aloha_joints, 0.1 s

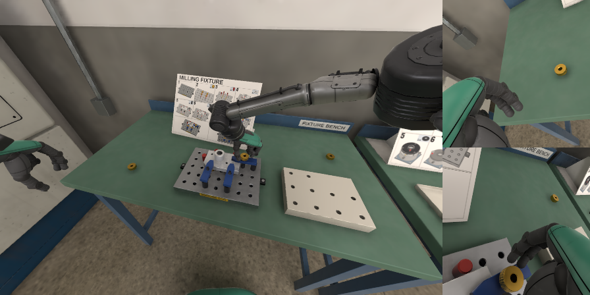R joints 116 14 -123 89 85 -91 137, 525 -103 88, -1 -1 -100, 39 -92 1, 37, tips 12 20 124, 25 71 125, 7 73 126, -10 42 57, -22 41 52. L joints 135 115 -114 132 68 -77 30, 378 421 171, 0 0 -100, -98 -18 0, 50, tips 15 -15 125, 23 -79 126, 6 -79 125, -10 -40 66, -21 -39 60. Torso joints 270. Base. Head -2 35. Camera 130 -2 472, 75 -2 -66, -3 -100 0
[2.353, 2.002, -1.992, 2.307, 1.194, -1.338, 0.516, 0.52, 0.015, -0.015, 0.125, 0.023, -0.079, 0.126, 0.006, -0.079, 0.125, -0.010, -0.040, 0.066, -0.021, -0.039, 0.060, 2.024, 0.248, -2.150, 1.556, 1.491, -1.584, 2.386, 0.39, 0.012, 0.020, 0.124, 0.025, 0.071, 0.125, 0.007, 0.073, 0.126, -0.010, 0.042, 0.057, -0.022, 0.041, 0.052, 0.270, 0.000, 0.000, 0.000, -0.028, 0.619]

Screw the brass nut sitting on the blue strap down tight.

[2.352, 2.001, -1.994, 2.307, 1.192, -1.337, 0.517, 0.52, 0.015, -0.014, 0.125, 0.023, -0.079, 0.126, 0.006, -0.080, 0.126, -0.010, -0.040, 0.066, -0.021, -0.039, 0.060, 2.099, 0.394, -2.196, 1.792, 1.280, -1.341, 2.083, 0.40, 0.015, 0.020, 0.124, 0.024, 0.073, 0.125, 0.007, 0.073, 0.126, -0.010, 0.040, 0.064, -0.021, 0.040, 0.057, 0.270, 0.000, 0.000, 0.000, -0.028, 0.619]
